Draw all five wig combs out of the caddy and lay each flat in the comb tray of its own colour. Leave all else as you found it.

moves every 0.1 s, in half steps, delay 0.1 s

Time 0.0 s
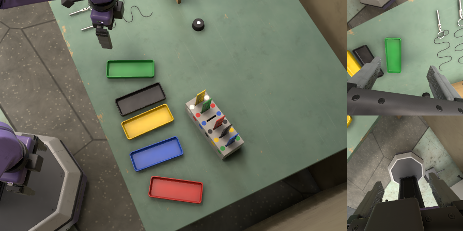C571 R422724292500600500485500401094e387665217 L460735393500600500515500599094e392649354

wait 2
L497504500503506503500
L496512499509514508500e506504500
L493522499515526516500e511506500
L493528499522538523500e517508502
L494532500528548529500e523510499
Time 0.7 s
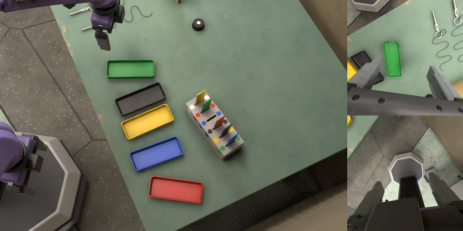C571 R422724292500600500485500401094e387665217 L459738393493599508527495596094e394650354

L499534501534560531500e525514499
L506534500540570534500e528516496
L520532496541580535500e530520497
L536528490544590535500e532522497
L557524479545596533500e535524497
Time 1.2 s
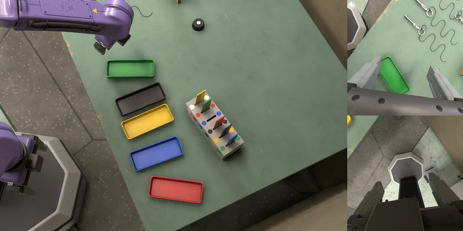C571 R422724292500600500485500401094e387665217 L460744393482591537568484571094e398653354

L575518466547602529500e534524496
L593514446543604524500e534526496
L603512426542606519500e531526496
L611508406537604515500e531526496
L611504388534602510500e530526497
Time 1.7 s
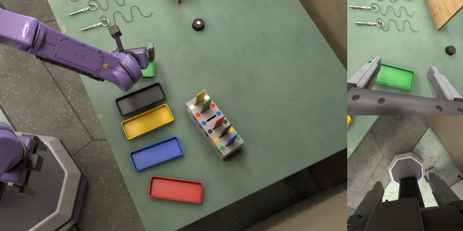C571 R423724292500600500485500401094e387665217 L477748384507571570599489501094e406658354

L606498372531596504500e527524497
L596494363527590497500e523522499
L583490362522580493500e520520499
L569488368518570492500e517518499
L554486382514560491500e514514499
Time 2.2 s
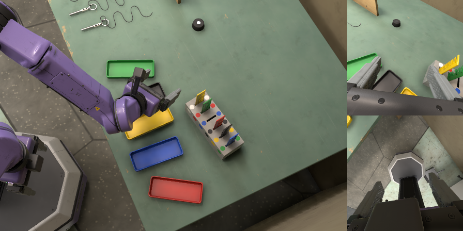C571 R422724292500600500485500401094e387665217 L499747354555556562576499435094e412664353

L540486401510548493500e511512500
L528488425507536493500e507508501
L516492453504522496500e504506501
L507494477503512497500
hold
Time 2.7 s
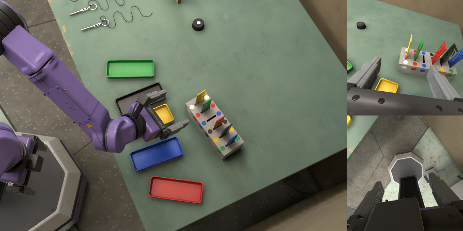C571 R423724292500600500485500401094e387665217 L505745339571550549557500418094e414666353

hold
L500500500
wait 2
L516522512500500500460
L534542523500500500460
L545556531500500500460
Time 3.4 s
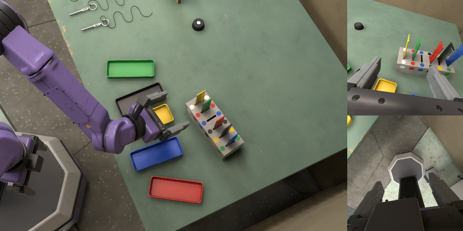C571 R422724292500600500485500401094e387665217 L507746339572550549556500417073e416668353

L548554530500500500461
L544540529
L538524527
L534510525
L531504523
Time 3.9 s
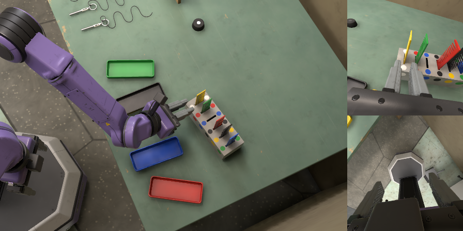C571 R423724292500600500485500401094e387665217 L516755345571550549557500418019e422676354

L528502520
L523500516e511510518
hold
hold
hold
